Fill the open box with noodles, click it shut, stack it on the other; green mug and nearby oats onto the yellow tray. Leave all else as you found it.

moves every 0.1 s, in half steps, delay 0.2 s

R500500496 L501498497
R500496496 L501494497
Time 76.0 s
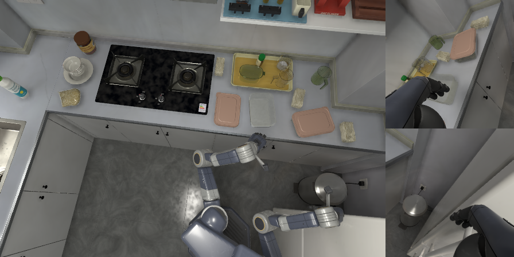C573 R642790236492599511599509486096t515488623i521606624m504606625r487607622l472604602e576798221 L570791309500600500427500432096t515512623i521394624m504394625r487393622l472396602e504800299

R501488497e502488499 L500486496e501488502
R501476497e500476500 L500476496e500478500
R498466497e500466500 L498466497e500468500
R498456497e503460501 L498456497e502460499
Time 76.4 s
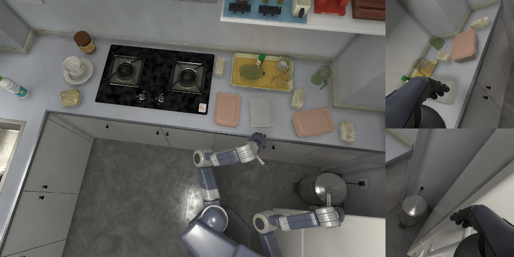C573 R642787236492599511599509486096t515488623i521606624m504606625r487607622l472604602e576796221 L570788309500600500427500432096t515512623i521394624m504394625r487393622l472396602e504798298

R501450497e504454500 L501450497e503454501
R501450497e504452500 L501448497e503452501
R500456496e502456499 L501454497e500456500
R500466496e500466500 L500464496e500468500
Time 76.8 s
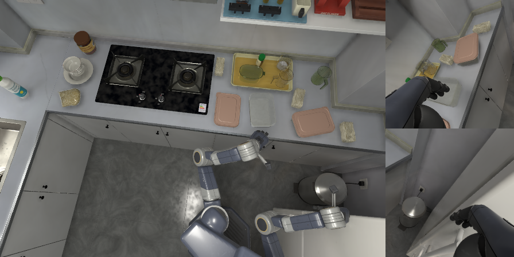C573 R642776236492599511599509486096t515488623i521606624m504606625r487607622l472604602e576786221 L570776310500600500427500432096t515512623i521394624m504394625r487393622l472396602e505787298

R501468497e501470502 L500468496e501472502
R501460497e503460501 L501460497e503462501
R500458496e500460500 L501458497e500460500
R500458496e500460500 L500458496e500460500
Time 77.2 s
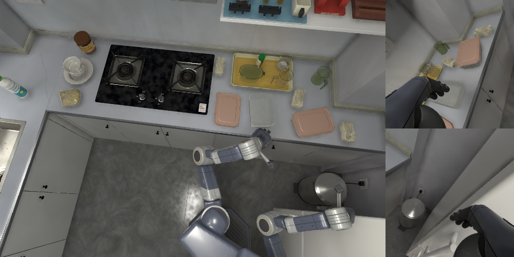C573 R642769236492599510599509486096t515488623i521606624m504606625r487607622l472604602e576777221 L570769310500600500427500432096t515512623i521394624m504394625r487393622l472396602e505779298

R498458497e500460500 L498458497e500460500
R498458497e503460501 L498458497e500460500
R501460497e503460501 L500458496e500462500
R502460496e500462500 L500460496e503462501
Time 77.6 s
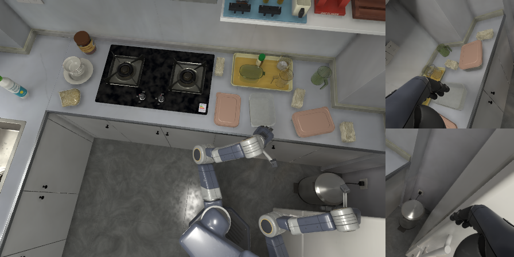C573 R642759236492599511599509486096t515488623i521606624m504606625r487607622l472604602e576768221 L570760310500600500427500432096t515512623i521394624m504394625r487393622l472396602e505770298

R500460496e500460500 L501458497e501462502
R498456497e500458500 L501454497e500456500
R498456497e502458499 L500456496e500458500
R500462496e503464501 L500462496e500466500
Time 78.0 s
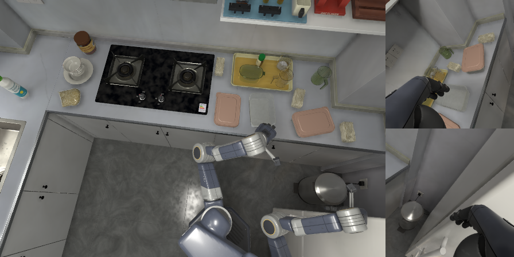C573 R642750236492599510599509486096t515488623i521606624m504606625r487607622l472604602e576759221 L570751310500600500427500432096t515512623i521394624m504394625r487393622l472396602e505761298

R500468496e500468500 L500468496e501468502
R501476497e497472502 L501474497e498474501
R501486497 L501484497
hold
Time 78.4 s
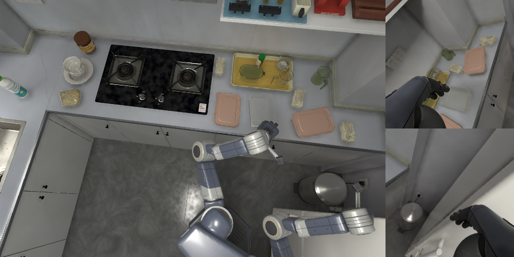C573 R642743236492599511599509486096t515488623i521606624m504606625r487607622l472604602e576752221 L570743310500600500427500432096t515512623i521394624m504394625r487393622l472396602e504754299

hold
L500496496
hold
hold
B502501502
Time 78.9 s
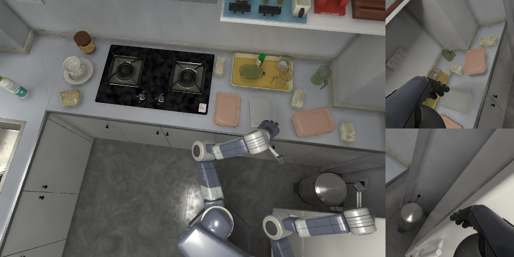C573 R642743236492599511599509486096t515488623i521606624m504606625r487607622l472604602e576751221 L570743310500600500427500432096t515512623i521394624m504394625r487393622l472396602e504753299

B510505510
B521511522
B531517533
B539521542
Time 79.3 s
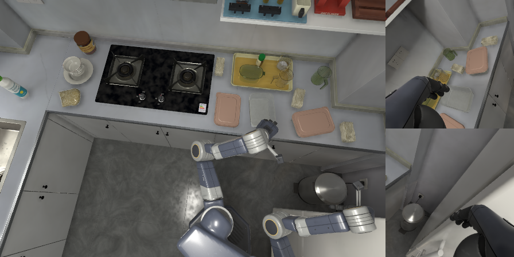C573 R641742242492599511599509489096t515488623i521606624m504606625r487607622l472604602e576751227 L567742313500600500429500430096t515512623i521394624m504394625r487393622l472396602e502753302

B545525548
B548527552
B547527551
B543525548
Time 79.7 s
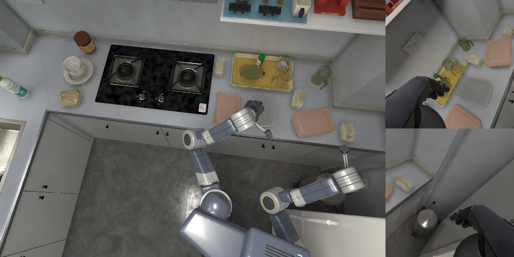C573 R637743280490599509599510503096t515488623i521606624m504606625r487607622l472604602e574751253 L553744340500600499440499420096t515512623i521394624m504394625r487393622l472396602e490753317

B537521541
B530516533
B520511522
B509505510
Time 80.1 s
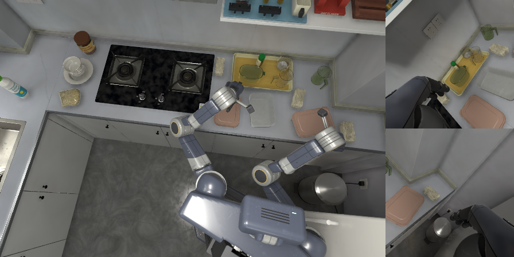C573 R627743311489599507598509516096t515488623i521606624m504606625r487607622l472604602e568751276 L536744359500600499450500413096t515512623i521394624m504394625r487393622l472396602e477753328

B505500503
B510497504
B520495509
B530493513
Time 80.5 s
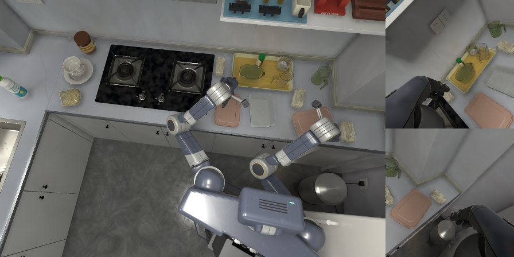C573 R626742314489599508598509518096t515488623i521606624m504606625r487607622l472604602e569751281 L534742361500600500452500412096t515512623i521394624m504394625r487393622l472396602e476753331

B538492516
B544491518
B548490520
B550490522
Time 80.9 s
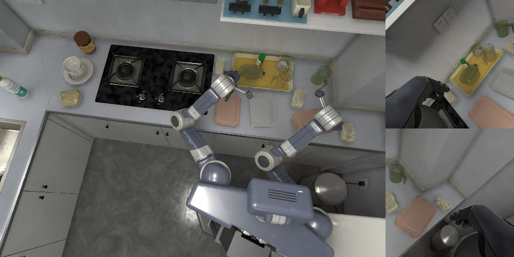C573 R633743336489599507597509524096t515488623i521606624m504606625r487607622l472604602e576751294 L539744377500600499457500410096t515512623i521394624m504394625r487393622l472396602e482753340

B552490522
B552489522
B550489522
B546490520
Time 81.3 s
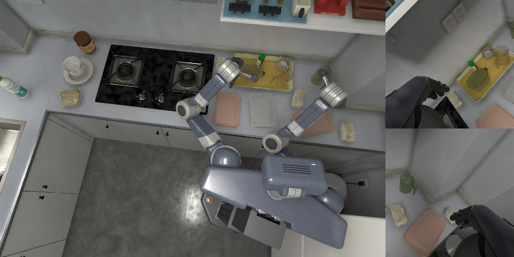C573 R639743355488599506595509529096t515488623i521606624m504606625r487607622l472604602e586751314 L543743391500600500463500407096t515512623i521394624m504394625r487393622l472396602e488753353

B542492518
B535493515
B527494512
B519496508
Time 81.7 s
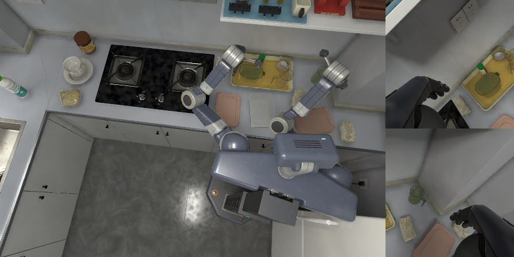C573 R644743376488599505593510535096t515488623i521606624m504606625r487607622l472604602e593751331 L546743406500600500468500405096t515512623i521394624m504394625r487393622l472396602e493753364

B510498505
hold
hold
hold
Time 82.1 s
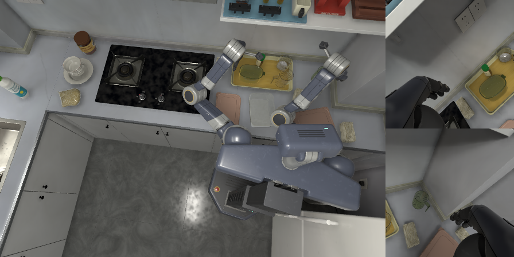C573 R645743381488599505593509536096t515488623i521606624m504606625r487607622l472604602e594751335 L546743410500600500470500405096t515512623i521394624m504394625r487393622l472396602e494753367

hold
hold
E500502
L502498496 E502519
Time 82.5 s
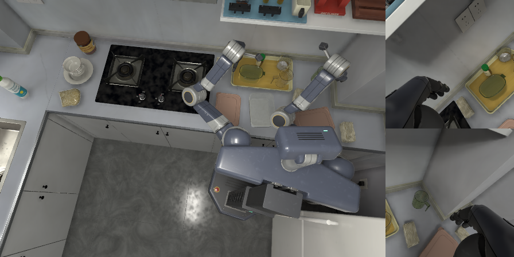C573 R645743381488599505593509536096t515488623i521606624m504606625r487607622l472604602e594751335 L546743409500600500470500405096t515512623i521394624m504394625r487393622l472396602e494753367

E505548
E508577
E509592
E508584
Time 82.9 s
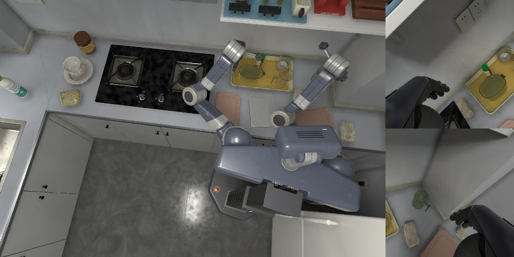C573 R644743381488599505593509536096t515488623i521606624m504606625r487607622l472604602e594751335 L546743409500600500470500405096t515512623i521394624m504394625r487393622l472396602e494753367

E506557
hold
hold
hold
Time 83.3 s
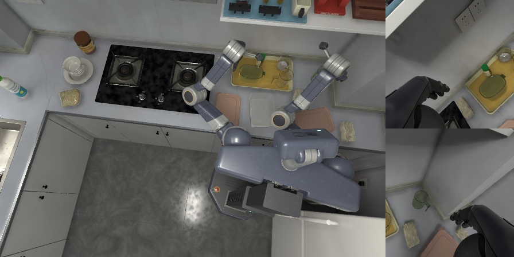C573 R645743381488599505593509536096t515488623i521606624m504606625r487607622l472604602e594751336 L546743409500600500470500405096t515512623i521394624m504394625r487393622l472396602e494753367

hold
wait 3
R502504500502500500500
R506518512504500500500
R511540528508500500500e496530500
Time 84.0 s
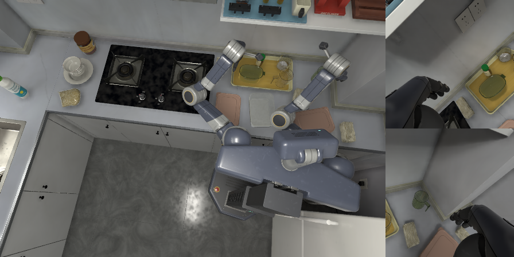C573 R645743381488599505593509536096t515488623i521606624m504606625r487607622l472604602e594752335 L546743409500600500470500405096t515512623i521394624m504394625r487393622l472396602e494753367

R516564543514502501500e490546496
R522584553520504501500e488560492
R528598555524508501500e492578490
R536606551528512501500e493586484
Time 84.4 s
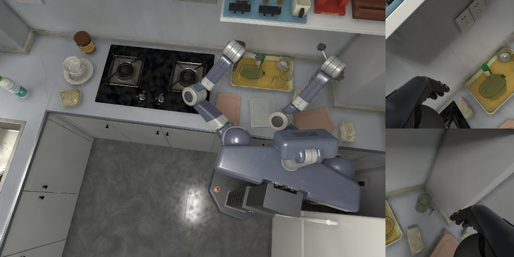C573 R647754389488598513593507536096t515488623i521606624m504606625r487607622l472604602e593761335 L546743409500600500470500405096t515512623i521394624m504394625r487393622l472396602e494753367

R548610542532516501500e495586478
R559608526536520501500e501592474
R570596511536522499500e505590470
R574582497534524497500e509582468
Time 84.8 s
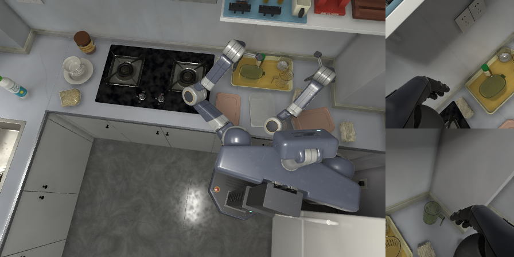C573 R656777401489593535596501528096t515488623i521606624m504606625r487607622l472604602e592780330 L546743409500600500470500405096t515512623i521394624m504394625r487393622l472396602e494753367

R575562485532524495500e511570468
R569544477528522493500e511558470
R555528474524518495500e511546476
R539516479516512497500e507530484
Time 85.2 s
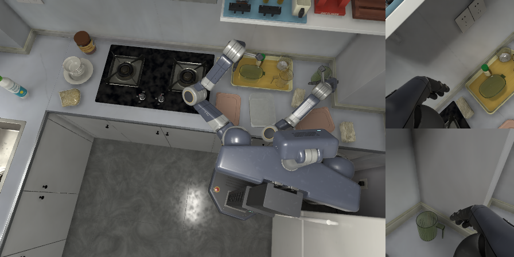C573 R674794401501580560599493508096t515488623i521606624m504606625r487607622l472604602e594795324 L546743409500600500470500405096t515512623i521394624m504394625r487393622l472396602e494753367

R520506487508506496500
hold
R502500498
hold
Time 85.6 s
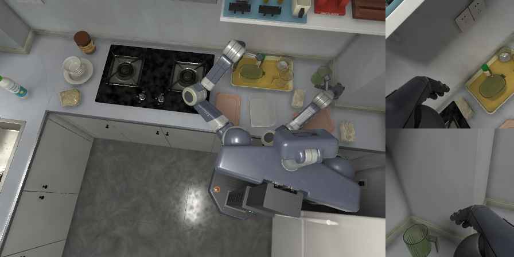C573 R679797398506575566599490502096t515488623i521606624m504606625r487607622l472604602e595800321 L546743409500600500470500405096t515512623i521394624m504394625r487393622l472396602e494753367

hold
hold
hold
R502498494
hold
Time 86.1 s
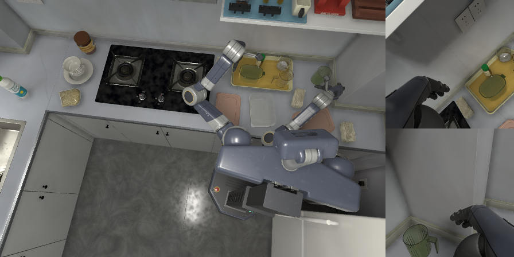C573 R679797399506575566599490502096t515488623i521606624m504606625r487607622l472604602e595800321 L546743409500600500470500405096t515512623i521394624m504394625r487393622l472396602e494753367

hold
hold
R506504488t500506501i500494501m500493500r500493500l500495503 L500516508504490498500t500494501i500506501m500507500r500507500l500505503e486506489
R515508481498500502500t500512501i500488501m500488500r500488500l500491505 L497534520506478498500t500489501i500512501m500512500r500512500l500509505e473508479
R521514473496502502500t500508501i500493501m500489500r500489500 L495548526508472496500t500492501i500507501m500511500r500511500e465508471
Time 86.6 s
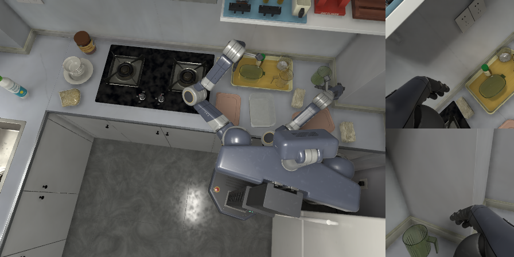C573 R679797398506575566599490502096t515488623i521605624m504606625r487606622l472604602e595800321 L546743409500600500471500404096t515512623i521395624m504394625r487393622l472396602e493754366

R529518467494502502500t500505500i500496500m500495500r500495500l501496502 L495554530510468496500t500495500i500504500m500505500r500505500l501504502e465504469
R533524461492502502500t500504500i500498500m500499500r500498500 L495558532510466496500t500496500i500502500m500501500r500502500e475502475
R538524459492502502500t500510501i500495500m500499500l500499500 L497558532510466494500t500490501i500506500m500501500l500501500e486516487
R538526457494500502500t500502500i500499500 L497558532510466494500t500497500i500501500e498530500
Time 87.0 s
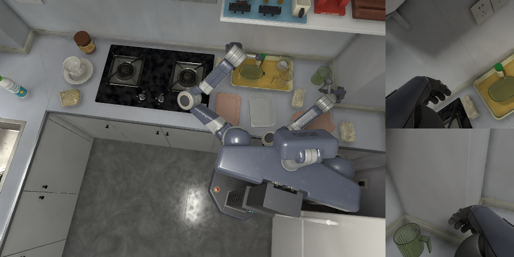C573 R685801391506578563600491501080t515500624i521594626m504594625r488594622l472596607e597801321 L544756418502600508496508400080t515501624i521406626m504406625r488405622l472404607e486754360

R538526457494500504500t500498500 L495558534510466496500t500502500e502528506
R538526457492502504500 L495558534510466496500
R538524457492502502500 L497556532510466496500
R538526455492502502500 L497558532510466496500
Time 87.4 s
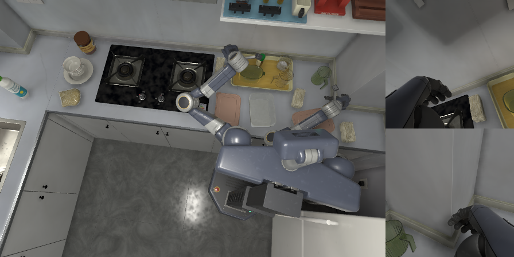C573 R693806383505581559600493501076t515502625i521593626m504594625r488594622l472595607e601804323 L543768425503599514519514403076t515498625i521407626m504406625r488406622l472405607e486761360

R536526457494502502500 L495558532510466496500
R536526457494502502500 L495558532510466496500e519524515
R538526457492502502500 L497558532510466496500e523524517
R538524457492502504500 L497556534510466496500e527526519
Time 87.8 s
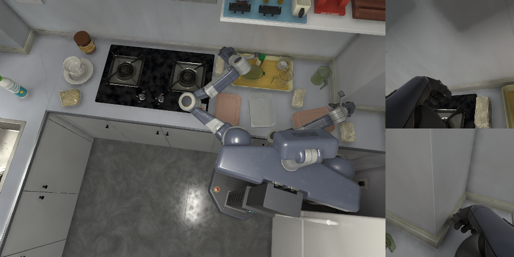C573 R700812374505584554600495500077t515501625i521593626m504594625r488594622l472595607e606807323 L542781433501598522544519412078t515500625i521407626m504407625r488406622l472405607e490767363

R538526457494502504500 L497558534510466496500e533530521
R538526457494502502500 L497558532510466496500e535528521
R538526457492502502500 L497558532510466496500e535528519
R536524457492502502500 L495556534510466496500e539528519
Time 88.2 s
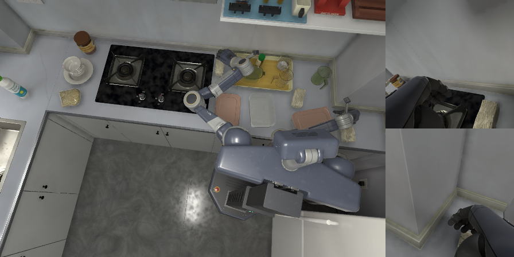C573 R708818365503587549600497499077t515501625i521593626m504594625r488594622l472595607e612810325 L541795441497596529566524429078t515500625i521407626m504407625r488406622l472405607e496773367

R536526459494502502500 L497558534510466496500e547528522
R538526459494502502500 L497558534510466496500e549528520
R538526457492500502500 L497556534510466496500e551522520
R534524459492500502500 L497556532510466496500
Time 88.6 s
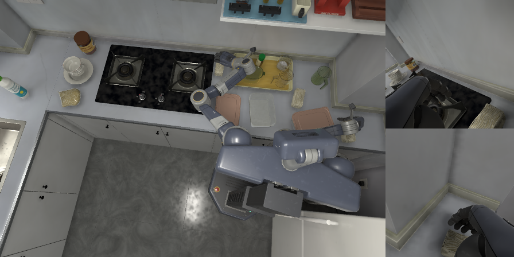C573 R716824356503590544600498498077t515501625i521593626m504594625r488594622l472595607e619812326 L539808450492593535583526450078t515500625i521407626m504407625r488406622l472405607e505779372

R531522463494502502500 L497556534510466496500
R527520467496502502500 L495558534510466494500
R523516473496502502500 L495556532510468494500
R515510481 L497544524508474496500
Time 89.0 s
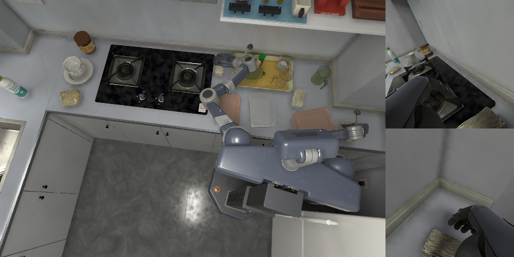C573 R724829348502592539600499497077t515501625i521593626m504594625r488594622l472595607e626814326 L538821458485591538593526475078t515500625i521407626m504407625r488406622l472405607e519784376

R511506486498500500500 L497530516506482498500
L498514506504490500500
L498502500
L498498498500500500500
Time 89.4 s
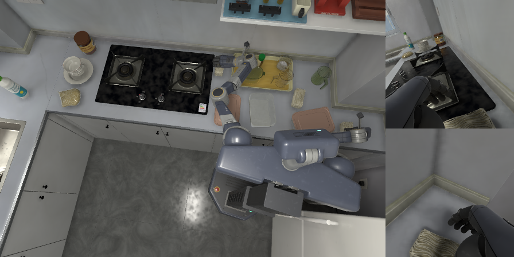C573 R727832344501593537600500497077t515501625i521593626m504594625r488594622l472595607e628815326 L537830463480590540597524494078t515500625i521407626m504407625r488406622l472405607e529785377

hold
R500500498
hold
L500496496
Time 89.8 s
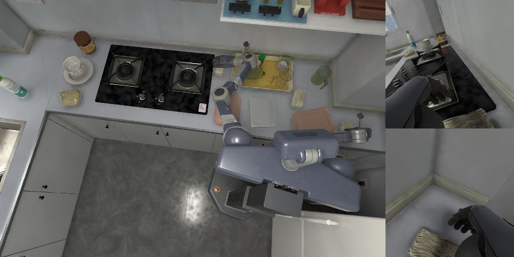C573 R727832344501593537600500497077t515501625i521593626m504594625r488594622l472595607e628815326 L537830464480589540597524494078t515500625i521407626m504407625r488406622l472405607e529785377

R498500498
L500496496
R500500498
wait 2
R502512500r500496500l500497502 L498512502t500496500i500504500m500504500r500504500l500503502
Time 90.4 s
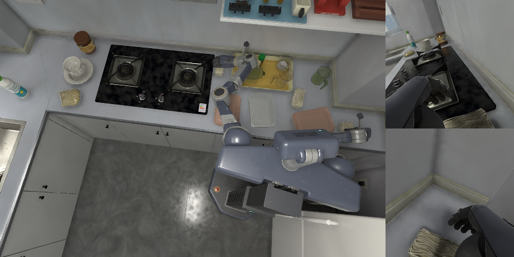C573 R727832344501593537600500497077t515501625i521593626m504594625r488594622l472595607e628815325 L537830463480589540597524494078t515500625i521407626m504407625r488406622l472405607e529785377

R502524500500502500500t500508500i500496500m500497500 L498524506
R502530502t500502500i500498500 L500530506t500501500i500499500m500501500
R502530502500502500500t500507500i500497500e492502494 L500530506t500494500i500502500m500502500
R500530500t501518499i500490500m500494499 L498530504t500499500i500501500m500501500
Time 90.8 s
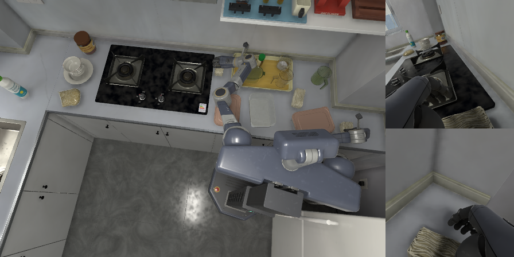C573 R727836345502593537600500496071t515505625i521591626m504591625r488590622l472592608e627816324 L537834465480590540597524494072t515497625i521410626m504410625r488410622l472408608e531787377

R500528502t500503500i500499500m500499500 L498528502t500494500i500503500m500502500
R500526502t500493500 L496526500t500501500i500500499m499500500
R500522502t499488500 L498522500500500498500m500499500
R500512500t500494500 Li500499500m500499500
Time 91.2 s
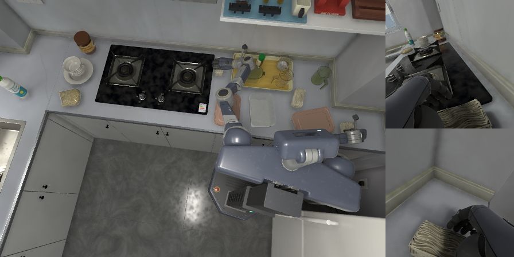C573 R727844346502593537600500495066t515508625i521589626m504589625r488590622l472592608e626817321 L536842466480590540597524494068t515494625i521411625m504411625r488410622l472408608e535788377

R500502498
hold
L498498496
hold
hold
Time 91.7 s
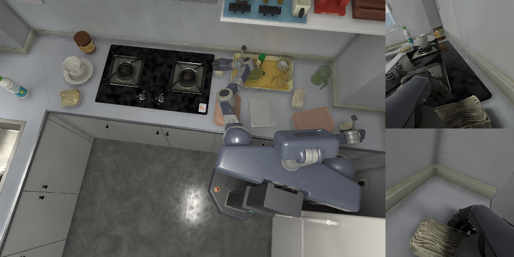C573 R727845346502593537600500495070t515504625i521589626m504590625r488590622l472592608e625818321 L536843466481590540597524494070t515495625i521410625m504410625r488410622l472408608e535789377

hold
hold
R498498498
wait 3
Rt500506500i500493500m500492500r500492500l501490501 Lt500494500i500508500m500508500r500508500l501510501
Rt500510500i500489500m500488500r500488500l501487501 Lt500490500i500512500m500512500r500512500l501513501
Rt500510500i500489500m500489500r500489500l500495500 Lt500490500i500511500m500511500r500511500l500505500
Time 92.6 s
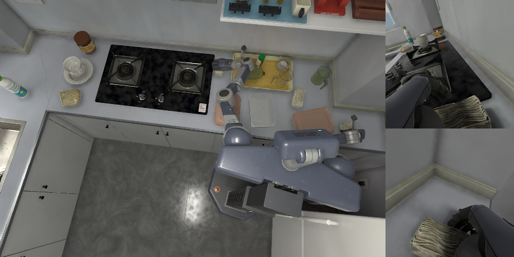C573 R727844346502593537600500495067t515505625i521588626m504588625r488588622l472588609e625818321 L536843466481590540597524494067t515494625i521413625m504412625r488412622l472412609e535789377

Rt500508500i500496500m500495500r500495500l500497500 Lt500503500i500505500m500505500r500505500l499500500
Rt500500499i500500499m500500499r500496500l500496500 Lt500499500i500499500m500500499r500501500l500499500
Rt500504499i500498499m500500499r500499500 Lt500493499i500501499
Rt500509499i500495499m500498499 Lt500488499i500503500m500501500r500502500
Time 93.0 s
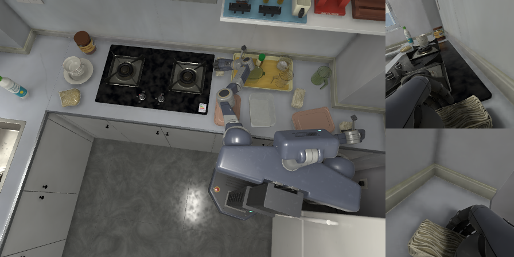C573 R727844346502593537600500495053t515512625i521580626m504579625r488578622l473579610e625818321 L536843466481590540597524494054t516491625i521422625m504421625r488421622l472418609e535789377

Rt500510499i500495500r500498500 Li500504500m500503500r500502500
R500486498t500511499i500493500m500495500l500498500 L498492496t499489499i500506500m500507500
R500466498t500511499i500492500m500495500l500497500 L498478496i500506499m500508499r500503499
R500444496500496500500t500511499m500495500r500497499l500497500 L498466496t499489499m501509499
